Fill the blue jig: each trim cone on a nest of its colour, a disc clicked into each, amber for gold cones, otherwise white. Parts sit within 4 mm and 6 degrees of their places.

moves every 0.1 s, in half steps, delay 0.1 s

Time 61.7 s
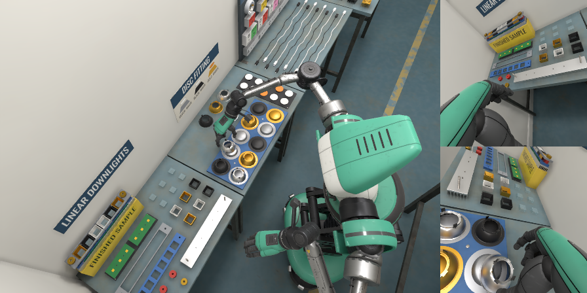C560 R486810436510599486417501444049t515503624i515591625m507543574r490541566l478539560e579761487 L522769309499600500600501499096t515512623i521394624m504394625r487393622l472396602e577763240

hold
hold
R502510498
R504522496
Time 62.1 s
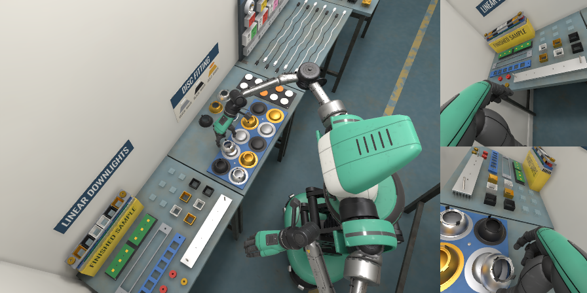C560 R486811436511598485419500441049t515503624i515591625m507543574r490541566l478539560e578762487 L522769309499600500600501499096t515512623i521394624m504394625r487393622l472396602e577763240

R504534494502500498500
R506536494t500503500i500496500
R506534494t500505500i500494500
R504528496i500494500
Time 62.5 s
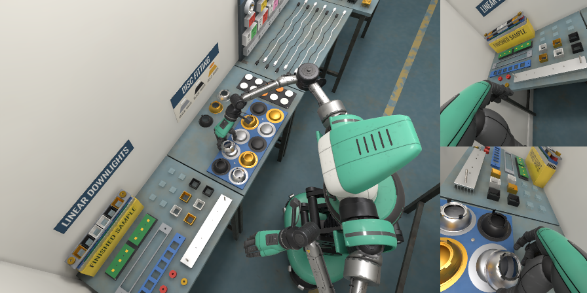C560 R487817435512598486419501441047t515504624i515589625m507543574r490541566l478539560e578763487 L522769309499600500600501499096t515512623i521394624m504394625r487393622l472396602e577763240

R502516496t500505500i500496500
R502506498t500503500i500496500
Rt500508500i500492500m500500498r500500498l501500498
Rt501512500i501487500m500500497r500500497
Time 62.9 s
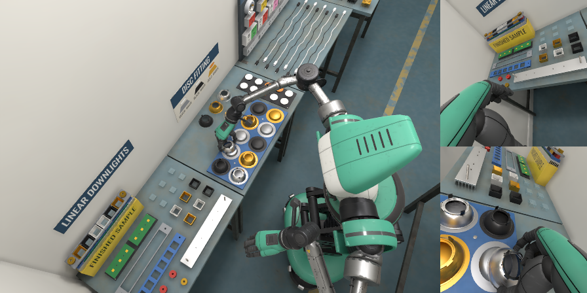C560 R487820434511598486419501441043t515507624i515585625m507543574r490541566l478539560e578764487 L523769309499600500600501499096t515512623i521394624m504394625r487393622l472396602e577763240

Rm500500497l501500497
R502500500t501513500i501487500m500500497r500500497
R502490498506500502500m500500497r500500497l500500498
R504476494512502508500i501488499m500500497r500500497l500500498
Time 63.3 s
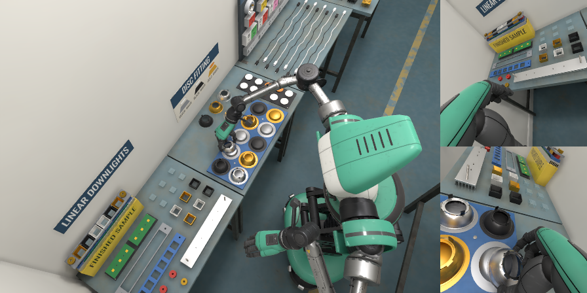C560 R487820434511598486419501441040t515509625i515583626m507543570r490540563l479539557e578764487 L522769309499600500600501499096t515512623i521394624m504394625r487393622l472396602e577763240

R512466484518502515500
R521466475517502517500m500500497r500500497l500501498
R519486475514502512500
R513508482508502506500i501490499m500500497r500501497l500501498
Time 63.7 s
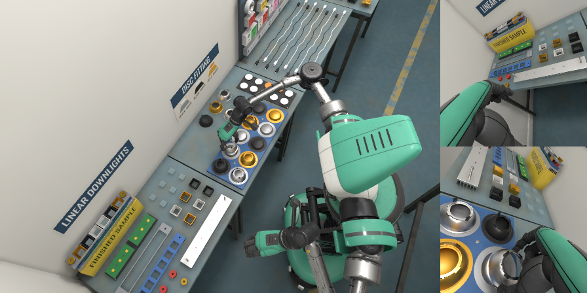C560 R490814431502600497419500442039t515509625i515582625m507543566r490540559l479540554e581763488 L523769309499600500600501499096t515512623i521394624m504394625r487393622l472396602e577763240

R504514490
Rm500501498l500501498
R500500500r499501499
hold
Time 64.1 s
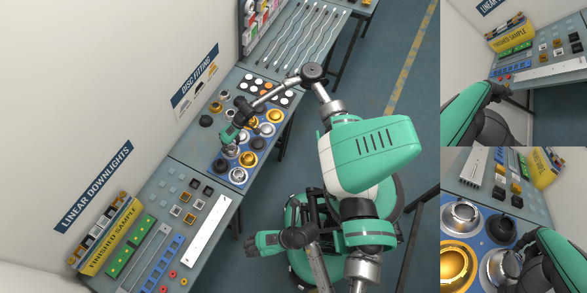C560 R491816429500600500418500443039t515509625i515582625m507544563r490541557l478541552e582763488 L522769309499600500600501499096t515512623i521394624m504394625r487393622l472396602e577763240

hold
Rm500501499r500501499
R500506500
R502516500
R502524500e498496500
R502526500
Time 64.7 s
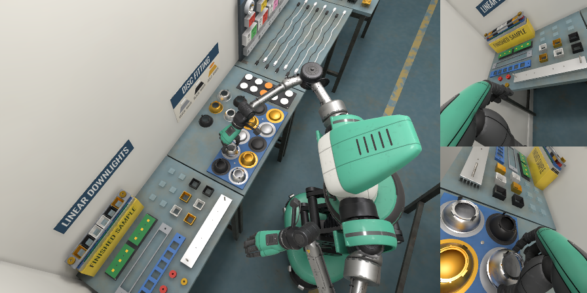C560 R491818430500600500418500443040t515509625i515582625m507545562r490542556l478542551e582763488 L522769309499600500600501499096t515512623i521394624m504394625r487393622l472396602e577763240

R500518500t500506500i500495500
R500512500t500499500i500500501
R500506500i500501500
Rt500498500i500501500
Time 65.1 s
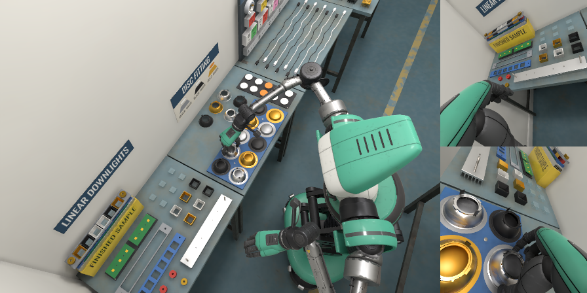C560 R491821430500600500418500443041t515509625i515583626m507545562r490542556l478542551e581763488 L522769309499600500600501499096t515512623i521394624m504394625r487393622l472396602e577763240

Rt500498500i500501499
Rt500498500i500501500
Rt500495500i500506500m500499504r500500503l500499501
Ri500506500m500498507r500499504l501497503
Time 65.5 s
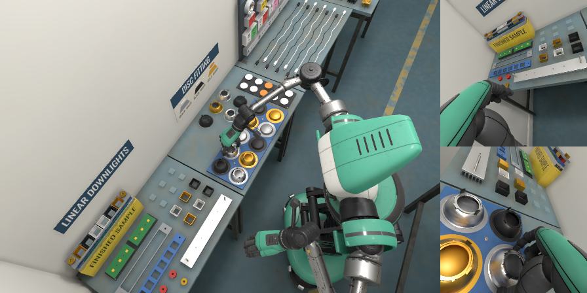C560 R491822429500600500418500443046t515505625i515586625m507545562r490542556l478542551e581763488 L522769309499600500600501499096t515512623i521394624m504394625r487393622l472396602e577763240

R500486500t500497500i500504500m500499508r500497504l501498505
R500466500t500501500i500501500m500499507r500498505
R492446514i500499500m500500505r500500504l500500502
R477436533r500500504l500500502
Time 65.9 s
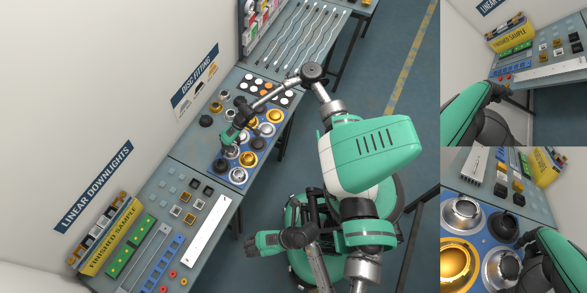C560 R491818430500600500418500443050t514502625i515591625m507543572r490540562l479539556e582763488 L522769309499600500600501499096t515512623i521394624m504394625r487393622l472396602e577763240

R458444559r500500502
R444470578r500500502l500500502
R435494590502502500500
R433502594l501500502
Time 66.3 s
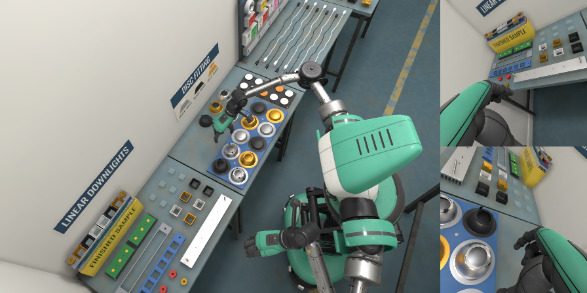C560 R482809443500600499418500443049t515503625i515590625m507543574r490540565l478539558e580761487 L523769309499600500600501499096t515512623i521394624m504394625r487393622l472396602e577763240

R433500594r500500501e457488481
R435498594
R435498594
R435506592
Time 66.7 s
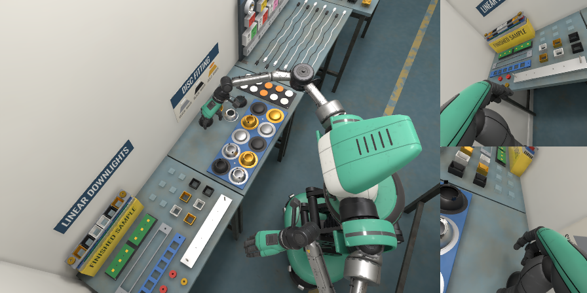C560 R468809462501600500418500443049t515503625i515590625m507543574r490540566l479539560e571759483 L522769309499600500600501499096t515512623i521394624m504394625r487393622l472396602e577763240

R446516576
R466532549
R485532524
R496518508
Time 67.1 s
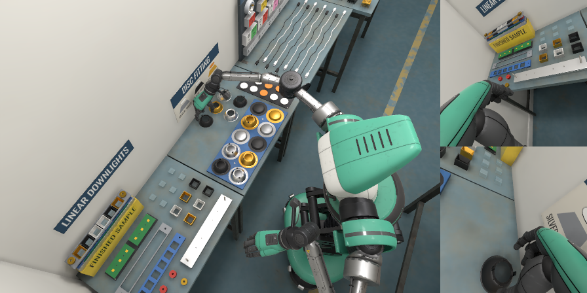C560 R458814475501600500418500443049t514503625i515590625m507543574r490540566l479539560e559762476 L522769309499600500600501499096t515512623i521394624m504394625r487393622l472396602e577763240

hold
hold
hold
R500512500
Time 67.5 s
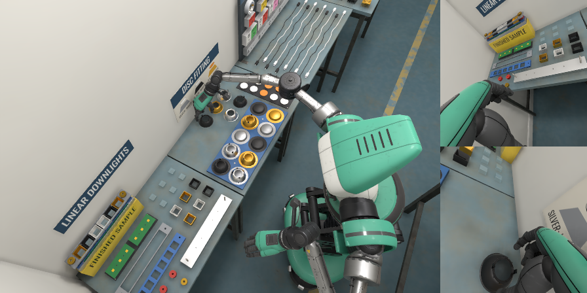C560 R458815476500600500418500443049t514503625i515590625m507543574r490540566l479539560e558763475 L522769309499600500600501499096t515512623i521394624m504394625r487393622l472396602e577763240

R502524500
R502534500
R500536500i500496500
R500534502t501503500i500494500
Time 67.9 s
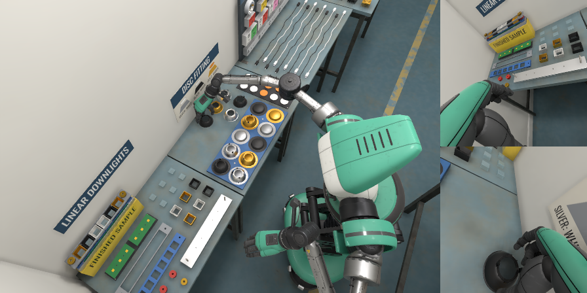C560 R458820476500600500418500443049t514503625i515590625m507543574r490540566l479539560e558765475 L522769309499600500600501499096t515512623i521394624m504394625r487393622l472396602e577763240

R500528500i500494500
R502516500
R502506500t500499500i500499500
Rt500503500i500495500r500500499
